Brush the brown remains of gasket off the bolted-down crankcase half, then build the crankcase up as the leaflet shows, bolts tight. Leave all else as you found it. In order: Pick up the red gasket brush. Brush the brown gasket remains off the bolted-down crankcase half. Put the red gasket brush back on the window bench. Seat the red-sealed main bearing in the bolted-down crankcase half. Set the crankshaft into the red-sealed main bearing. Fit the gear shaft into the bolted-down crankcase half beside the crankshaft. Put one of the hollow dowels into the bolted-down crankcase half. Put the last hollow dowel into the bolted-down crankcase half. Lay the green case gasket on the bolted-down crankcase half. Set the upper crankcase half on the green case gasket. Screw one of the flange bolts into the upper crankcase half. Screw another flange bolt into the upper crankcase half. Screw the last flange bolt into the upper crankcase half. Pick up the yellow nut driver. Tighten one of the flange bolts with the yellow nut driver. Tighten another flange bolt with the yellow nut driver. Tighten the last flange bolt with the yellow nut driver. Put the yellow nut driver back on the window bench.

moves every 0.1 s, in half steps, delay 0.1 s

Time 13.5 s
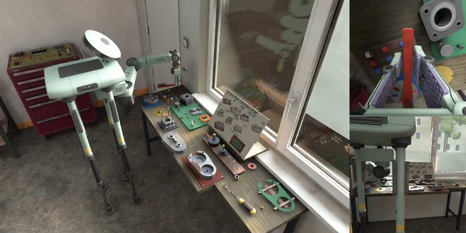C537 R494759714500600501507501400020e404713716

R511500411499598501500
R511500411499600501500
R511500414499598501500e527492494
R511500414499598501500e530484491
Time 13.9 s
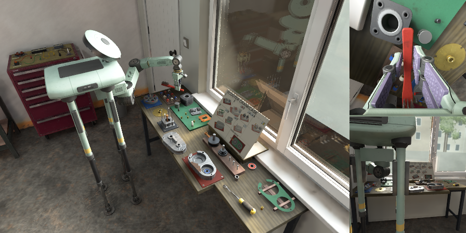C537 R496759694500600500436500423020e409715716

R511498414500598500500
R511500414499598499500
R511500414499598501500e551510491
R511500411499598501500e549484482
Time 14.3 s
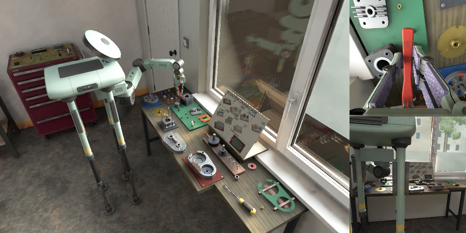C537 R499759675501600500401501488020e417715715

R511500414500596500500e550486481
R511500411500600500500
R512500416500596500500
R511500420500592500500
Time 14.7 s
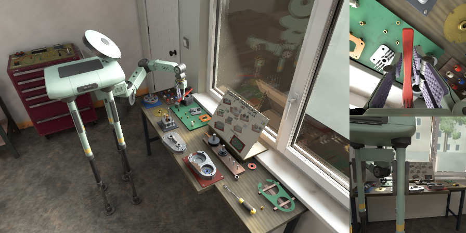C537 R501759656500600500419500558020e429714711

R509498435499574499500e539486478
R505500458499548499500e521474481
R502498479500524500500e510486491
R500500494500508500500e503496497
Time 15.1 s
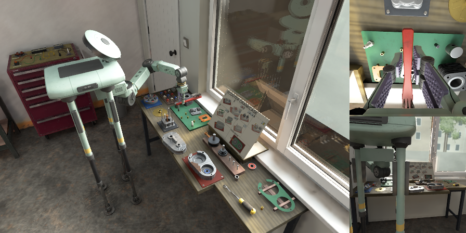C537 R503759644500600500455500589020e439713706

hold
hold
hold
B499498500
B498495500
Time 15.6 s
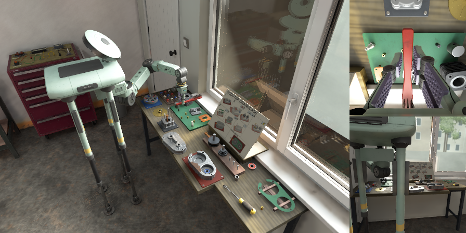C537 R503759643500600500457500590020e439712706

B497492500
B495488500
B494485500
B493482500
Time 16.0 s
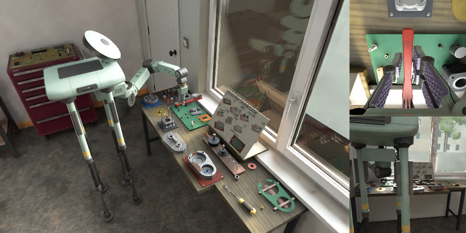C537 R503759640500600500456500590020e440712703

B492479500
B491475500
B490473500
B488471500
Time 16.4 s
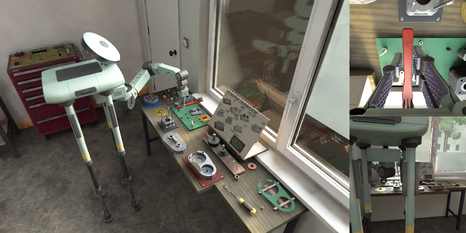C537 R504759630500600500456500590020e440712693

B487468500
B487466500
R501500499 B486464500
B485462500
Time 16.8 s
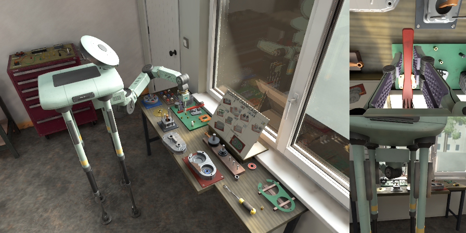C537 R505759615500600500456500590020e442712678

B485461500
B484458500
B484457500
B483456500
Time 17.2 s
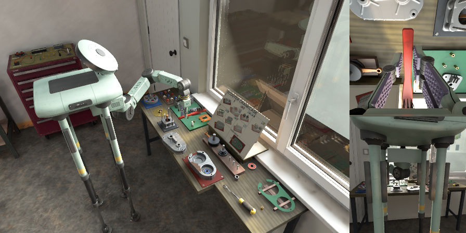C537 R507759597500600500456500590020e443712659

B483455500
B483455500
B483455500
B483456500
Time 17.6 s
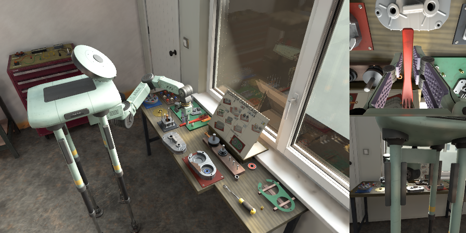C537 R509759576500600500456500590020e445712638

B483456500
B483457500
B484458500
B484458500
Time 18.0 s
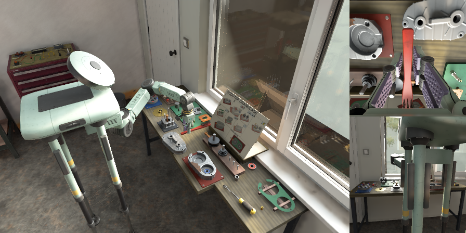C537 R510759555500600500456500590020e447712618

B485460500
B485463500
B486465500
B487466500
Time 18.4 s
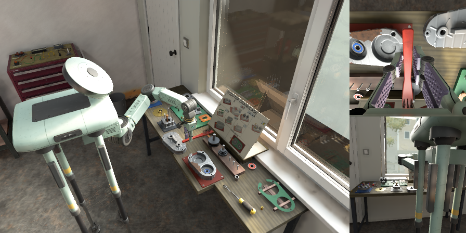C537 R512759536500600500456500590020e449712599

B488468500
B489471500
B490473500
B491477500
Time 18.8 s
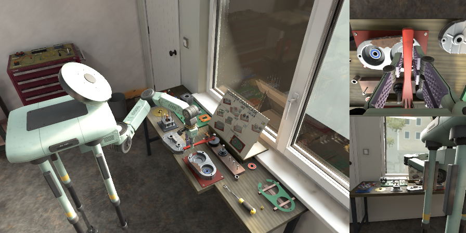C537 R513759521500600500456500590020e450712584

B492479500
B493483500
B494486500
B496489500
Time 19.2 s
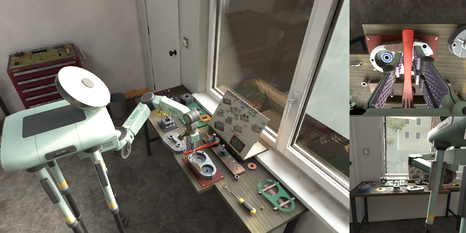C537 R514759511500600500456500590020e451712574

B497492500
B498495500
hold
hold
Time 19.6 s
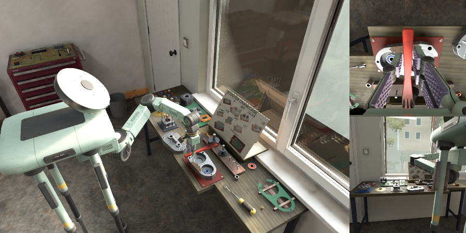C537 R514759507500600500456500590020e451712570

hold
R497514497482500492500
R495528494463500483500
R493540495446500474500
